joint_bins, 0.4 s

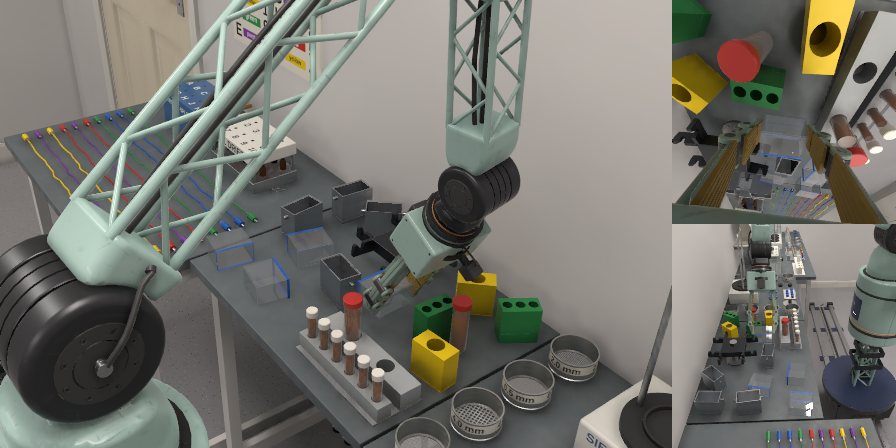R joints -4 46 130 -94 -30 8, 606 203 82, 0 49 -87, -100 -2 -1, 75. Torso joints 155. Camera -90 -620 913, 48 69 -54, 82 -57 1

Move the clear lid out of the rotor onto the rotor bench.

109 93 142 129 157 143 97 128
